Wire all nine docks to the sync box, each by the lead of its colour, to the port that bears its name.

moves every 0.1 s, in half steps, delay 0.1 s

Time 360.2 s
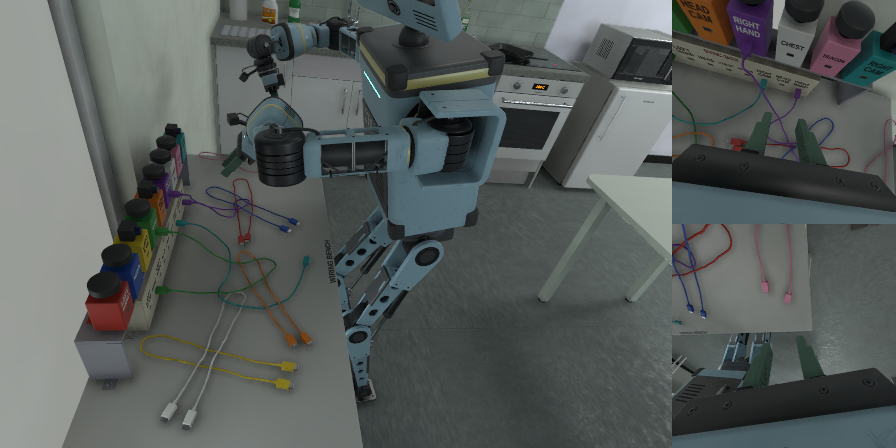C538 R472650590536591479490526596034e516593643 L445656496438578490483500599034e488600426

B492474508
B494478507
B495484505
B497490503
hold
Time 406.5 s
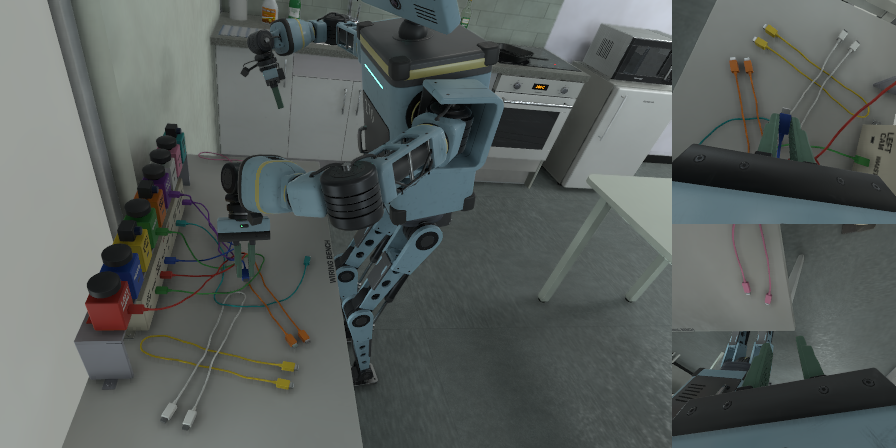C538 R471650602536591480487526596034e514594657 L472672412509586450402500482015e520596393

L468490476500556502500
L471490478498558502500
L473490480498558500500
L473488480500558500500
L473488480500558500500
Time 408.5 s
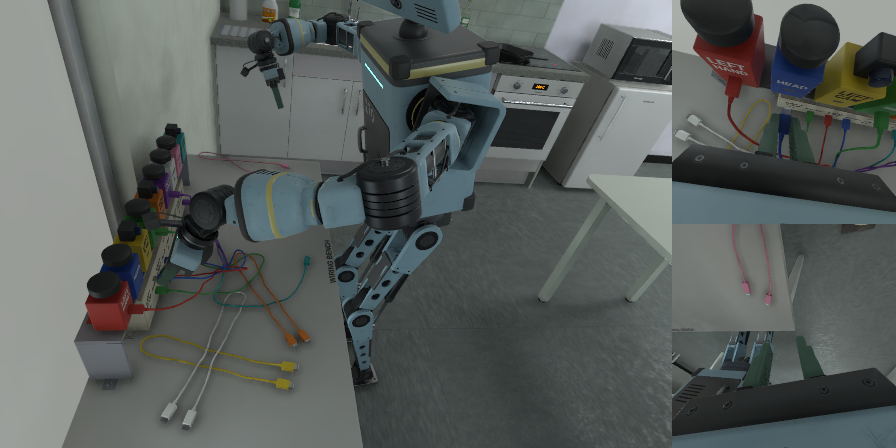C538 R471650602536591480487526596034e514593657 L434662396449586495489499599015e533588384

L500500500500502500500
L500498500
hold
hold
L488502498498498502500
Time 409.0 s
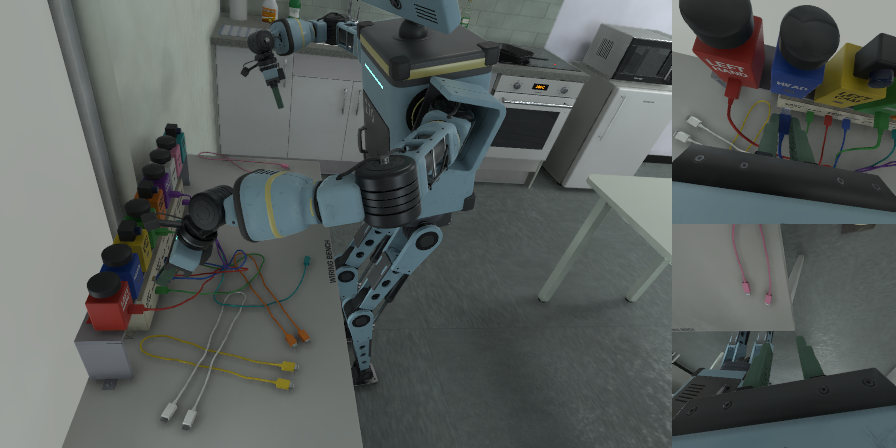C538 R471650602536591480487526596034e514593657 L434662395449586495490499599015e533587384

L475502497
L471502498498500502500
L473502496
L477502497
L479500497498500502500
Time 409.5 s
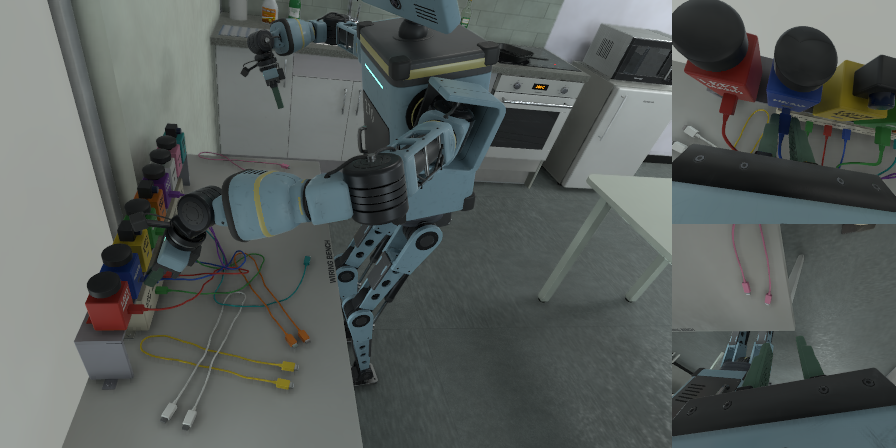C538 R471650602536591480487526596034e514593657 L428662395448585494489500599015e529588387

L477500497499500504500
L473500496499500506500
L473500496
L477500495
hold
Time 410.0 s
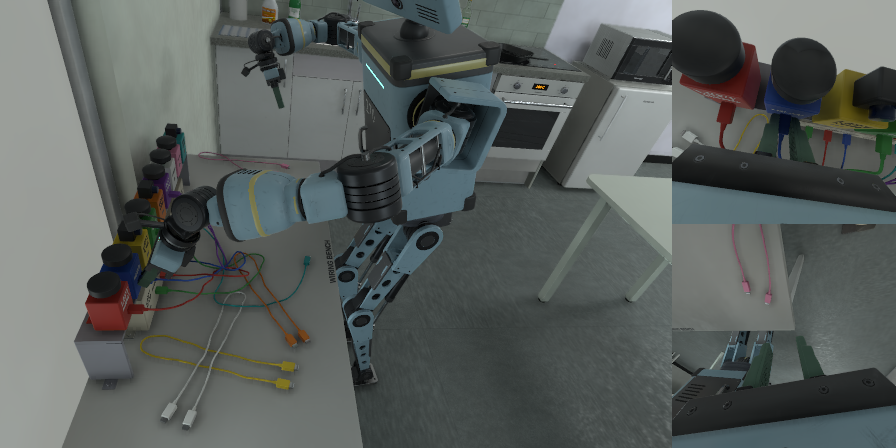C538 R471650602536591480487526596034e514593657 L425663395447585494489500599015e526589389

L479498495
hold
L477498495
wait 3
L477498497
L490498497501500504500
L500498500500500502500
L502498500
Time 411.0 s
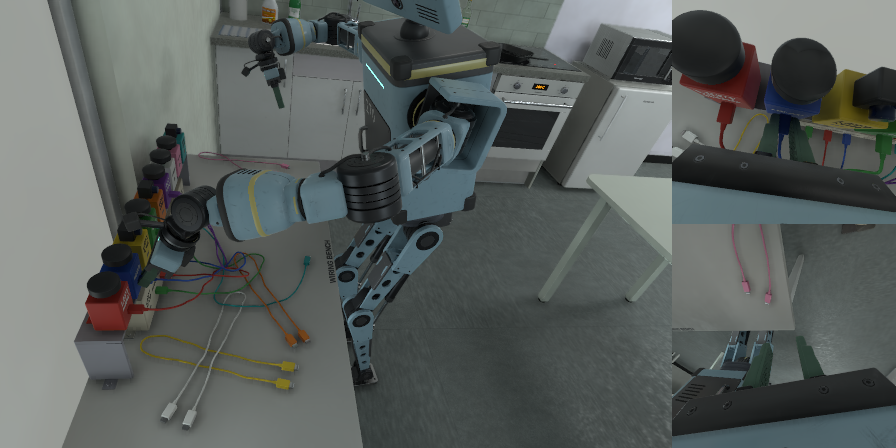C538 R471650602536591480487526596034e514593657 L425663395448585494489500599015e526589389

hold
hold
L500498502500500500519
hold
hold
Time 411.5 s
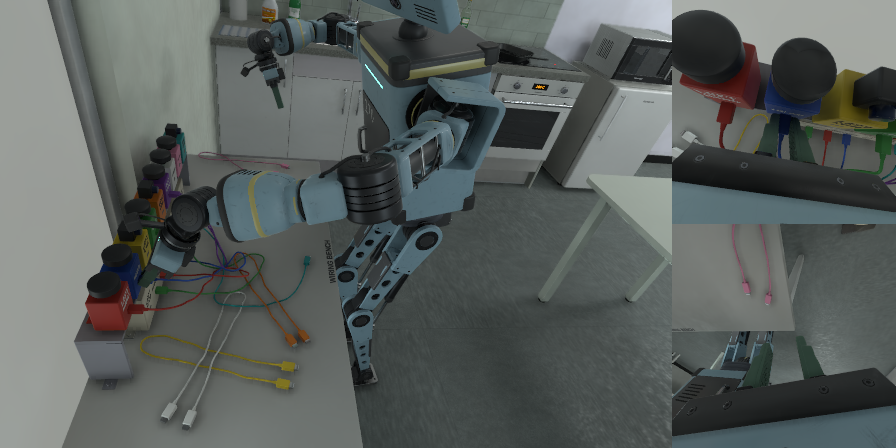C538 R471650602536591480487526596034e514593657 L425663395447585494489500599016e526589388

hold
L508492499
L518474501
L543466506501500492500
L576474511503500477500e541472478
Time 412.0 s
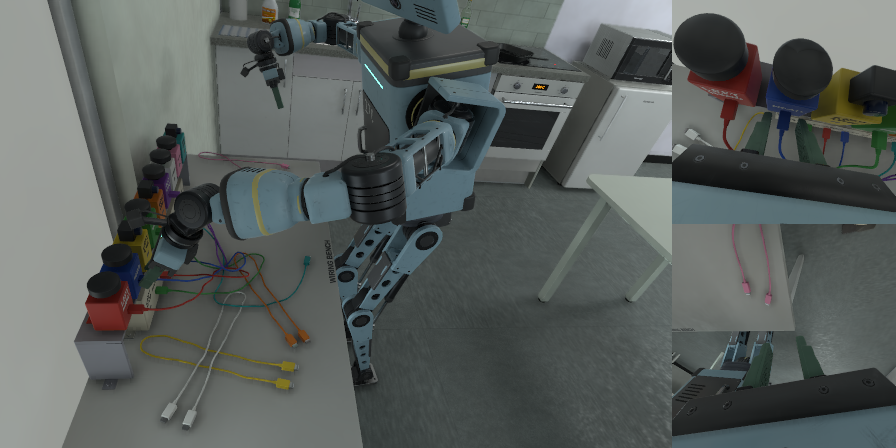C538 R471650602536591480487526596034e514593657 L427660395447585494489500599034e529587387

L600486508506498469500e545472477
L609496503505492467500
L595514484505478475500
L565538456503462492500
L537548434500450502500
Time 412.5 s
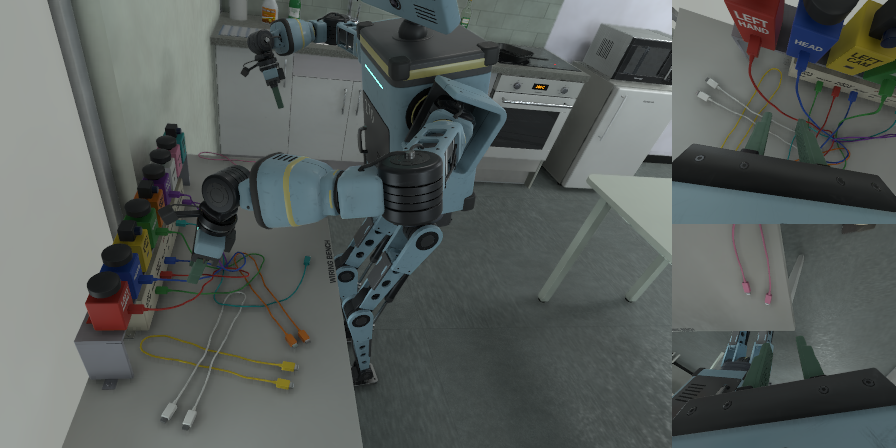C538 R471650602536591480487526596034e514594657 L450656395467594494484500599034e541582381

L522544426497444507500
L517530423495444509500
L518516425495446509500e508504497
L522510426493444507500e506500499
L526510426491444507500e502504500
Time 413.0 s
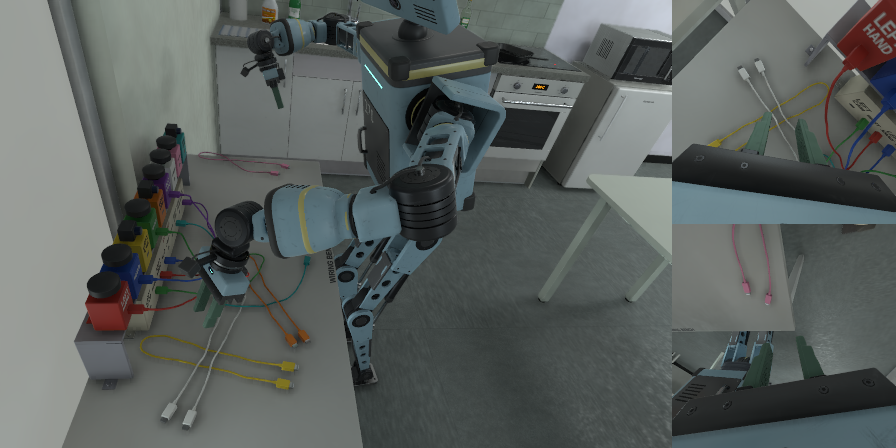C538 R471650602536591480487526596034e514594657 L459666375471592475435500576034e546586378

L516524427491448505500
L494544432493452505500
L470558444494460503500
L453568456494472503500
L449564467494482503500
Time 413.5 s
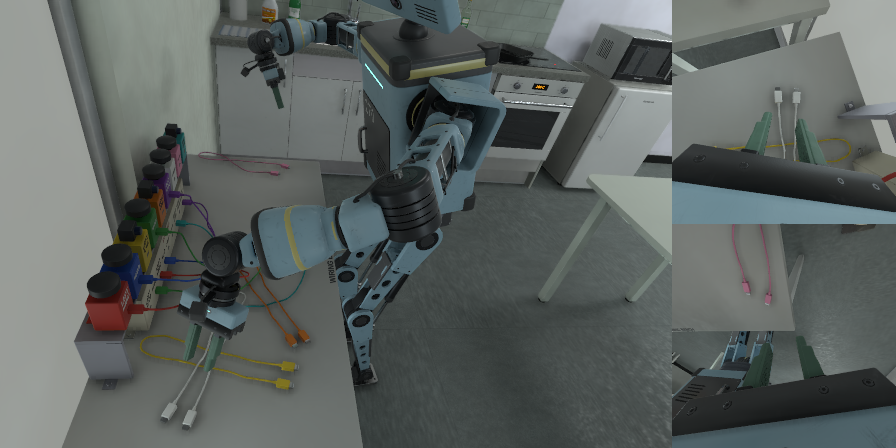C538 R471650602536591480487526596034e514593657 L459675356483589457408500539034e538591382

L456552476496486501500
L467536484498490500500
L481524493
L489514495500498502500
hold
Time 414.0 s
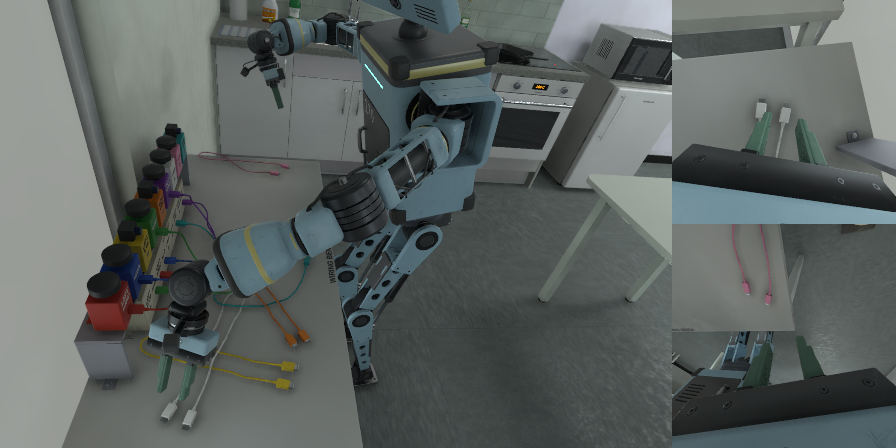C538 R471650602536591480487526596034e514593657 L450688350488587453404501527034e522602393

L498502500
hold
hold
hold
L497518492498502498500
L494534487498504498500
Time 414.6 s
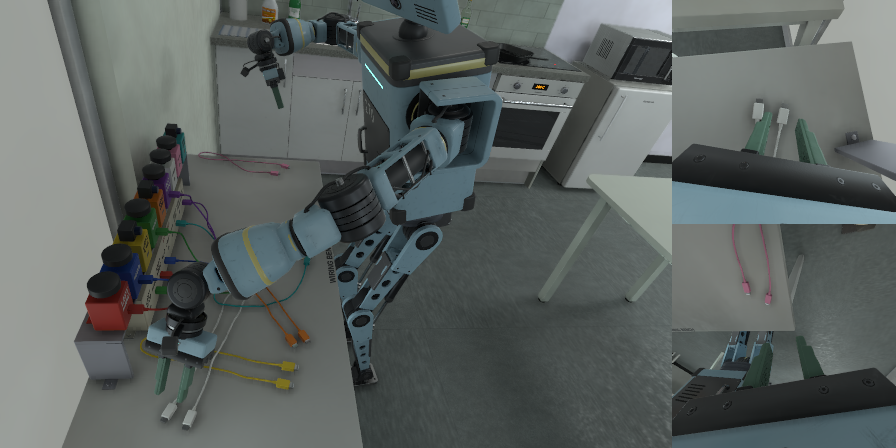C538 R471650602536591480487526596034e514593657 L449689349487587453404500526034e521603393

L494538489
L495532493498502500500
L498528498
L500524500
hold
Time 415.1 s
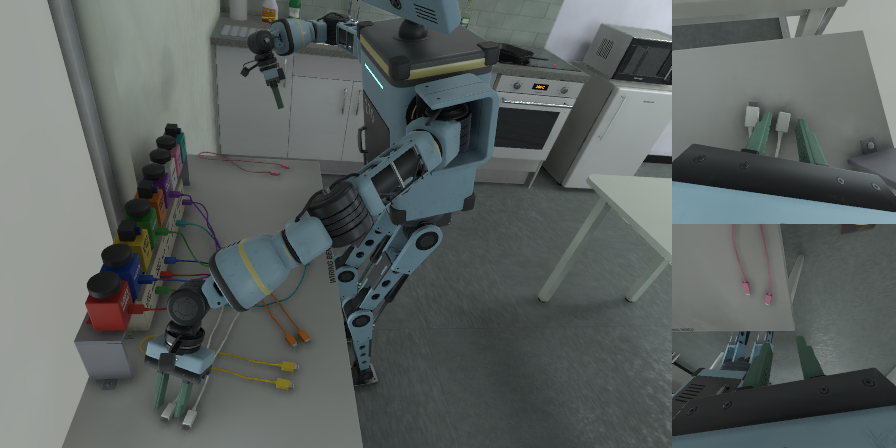C538 R471650602536591480487526596034e514593657 L448698347487587452404501528034e517612400

L500504500
L500504500500500500466
hold
hold
hold
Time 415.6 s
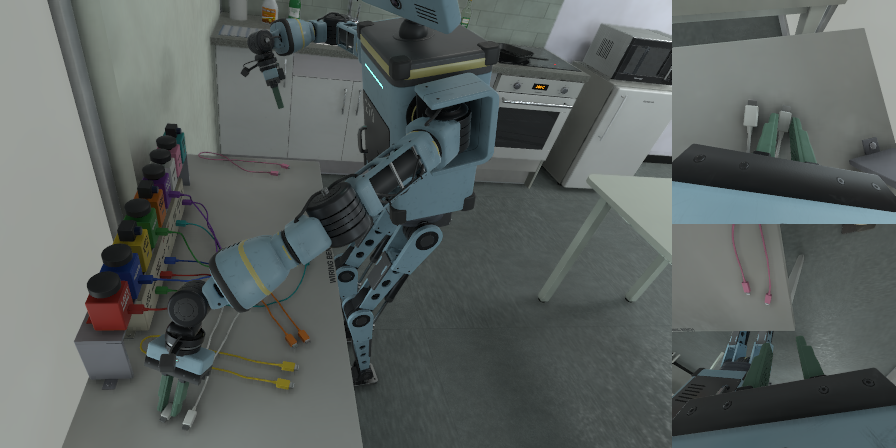C538 R471650602536591480487526596034e514593657 L448700348487587452404501528016e517614401

hold
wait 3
L502478498
L502452500
L509426509502502500500
L520422523502506500500
